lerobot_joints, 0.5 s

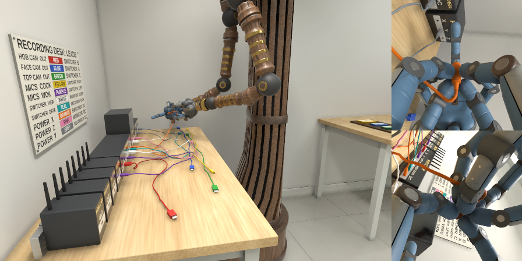R joints -37 2 48 68 89 -100 -99, 502 -22 163, 1 100 7, 21 -7 98, 6, tips 0 -9 162, 115 0 177, -1 17 162, -115 0 177. L joints -40 -27 -7 106 -86 -29 -46, 481 -25 172, 93 -29 -23, 37 63 69, 15, tips 0 18 176, 17 0 176, 0 -16 175, -16 0 175. Torso joints 600. Base. Camera 219 1488 436, 7 -97 -25, -100 -7 -3
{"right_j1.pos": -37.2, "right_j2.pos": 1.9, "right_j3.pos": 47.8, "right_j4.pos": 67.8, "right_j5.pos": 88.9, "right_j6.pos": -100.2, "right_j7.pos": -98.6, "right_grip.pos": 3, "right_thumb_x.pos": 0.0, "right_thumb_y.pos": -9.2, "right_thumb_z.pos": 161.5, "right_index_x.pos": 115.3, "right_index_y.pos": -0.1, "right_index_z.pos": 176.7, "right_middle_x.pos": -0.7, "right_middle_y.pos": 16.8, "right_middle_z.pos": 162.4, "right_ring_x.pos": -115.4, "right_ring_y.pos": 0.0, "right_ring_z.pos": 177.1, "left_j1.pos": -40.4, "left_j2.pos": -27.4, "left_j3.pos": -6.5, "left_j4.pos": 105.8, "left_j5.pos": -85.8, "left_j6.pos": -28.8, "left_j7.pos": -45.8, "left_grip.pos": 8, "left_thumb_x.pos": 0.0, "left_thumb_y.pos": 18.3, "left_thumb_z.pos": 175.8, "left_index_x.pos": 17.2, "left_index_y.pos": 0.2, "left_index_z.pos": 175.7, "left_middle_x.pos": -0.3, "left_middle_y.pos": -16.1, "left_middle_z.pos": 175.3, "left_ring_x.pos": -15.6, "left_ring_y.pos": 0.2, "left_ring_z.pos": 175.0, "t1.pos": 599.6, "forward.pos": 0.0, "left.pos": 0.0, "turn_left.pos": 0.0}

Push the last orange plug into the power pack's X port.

{"right_j1.pos": -37.2, "right_j2.pos": 1.9, "right_j3.pos": 47.8, "right_j4.pos": 67.8, "right_j5.pos": 88.9, "right_j6.pos": -100.2, "right_j7.pos": -98.7, "right_grip.pos": 0, "right_thumb_x.pos": 0.0, "right_thumb_y.pos": -3.5, "right_thumb_z.pos": 157.4, "right_index_x.pos": 115.3, "right_index_y.pos": -0.2, "right_index_z.pos": 176.7, "right_middle_x.pos": -0.4, "right_middle_y.pos": 8.5, "right_middle_z.pos": 156.7, "right_ring_x.pos": -115.4, "right_ring_y.pos": 0.0, "right_ring_z.pos": 177.0, "left_j1.pos": -40.4, "left_j2.pos": -27.4, "left_j3.pos": -6.5, "left_j4.pos": 105.9, "left_j5.pos": -85.8, "left_j6.pos": -28.7, "left_j7.pos": -45.8, "left_grip.pos": 10, "left_thumb_x.pos": 0.0, "left_thumb_y.pos": 14.8, "left_thumb_z.pos": 179.0, "left_index_x.pos": 24.2, "left_index_y.pos": 0.2, "left_index_z.pos": 178.7, "left_middle_x.pos": 0.6, "left_middle_y.pos": -23.7, "left_middle_z.pos": 179.6, "left_ring_x.pos": -24.0, "left_ring_y.pos": 0.0, "left_ring_z.pos": 179.4, "t1.pos": 599.6, "forward.pos": 0.1, "left.pos": 0.0, "turn_left.pos": 0.0}
